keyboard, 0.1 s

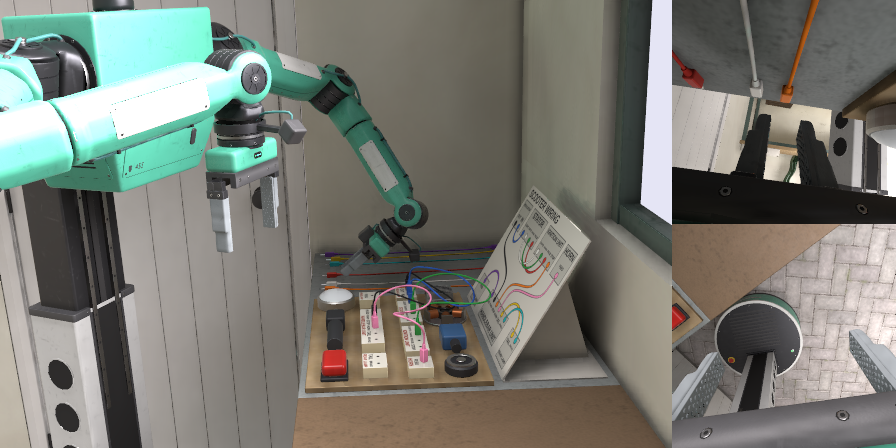R -136 296 1027, 0 100 0, -43 0 -90, 110. L -5 626 1796, -77 64 5, -6 0 -100, 24. Base. Camera 671, -1 27 96, 100 5 0

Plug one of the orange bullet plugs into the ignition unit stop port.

L> a8 f6
